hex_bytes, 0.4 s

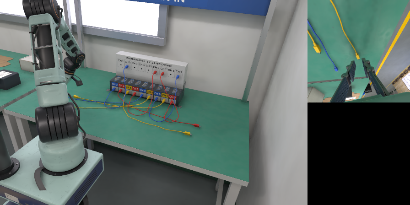R -485 611 1048, -50 87 3, -5 1 -100, 26. Base. Camera 674, 3 50 86, 100 -6 0

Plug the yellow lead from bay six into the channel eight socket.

88A7EB94B7BE80079ACFD800800800
